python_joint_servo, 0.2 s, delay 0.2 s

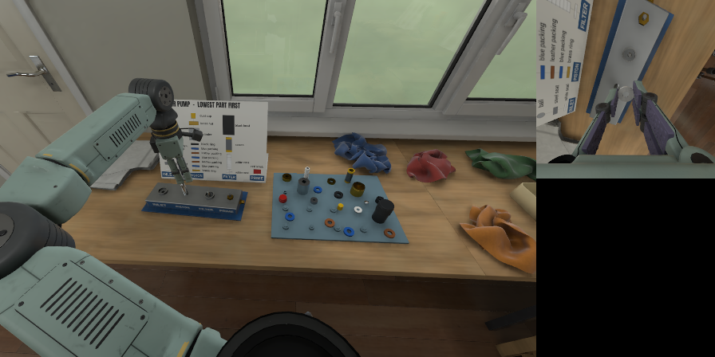R joints -86 102 85 85 78 96 61, 645 377 880, 0 -1 -100, -88 -47 0, 23. Torso joints 586. Base. Camera 236 18 1320, 70 16 -69, 22 -98 0
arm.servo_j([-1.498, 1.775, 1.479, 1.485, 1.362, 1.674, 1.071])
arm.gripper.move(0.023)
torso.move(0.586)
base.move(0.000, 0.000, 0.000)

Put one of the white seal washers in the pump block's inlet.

arm.servo_j([-1.433, 1.727, 1.542, 1.165, 1.434, 1.655, 1.338])
arm.gripper.move(0.012)
